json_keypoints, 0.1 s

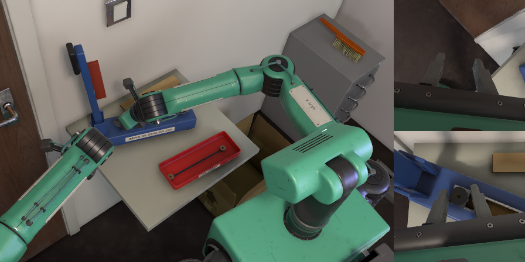R 682 98 92, 56 19 -81, 34 -94 1, 36. L 511 344 178, 30 29 -91, 69 -72 -1, 46. Base. Camera -94 466 1216, 45 -40 -80, -53 -84 12
{"right": {"points": [615.1, 75.2, 188.8, 672.9, 124.2, 91.7, 691.7, 72.0, 92.4]}, "left": {"points": [475.0, 308.4, 286.9, 533.7, 320.1, 177.8, 488.0, 367.4, 178.1]}, "base": [0.0, 0.0, 0.000]}

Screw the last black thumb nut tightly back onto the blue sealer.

{"right": {"points": [628.4, 51.5, 188.9, 663.0, 118.9, 91.7, 700.4, 77.8, 92.4]}, "left": {"points": [474.9, 309.0, 286.4, 533.5, 320.7, 177.3, 487.8, 368.0, 177.6]}}
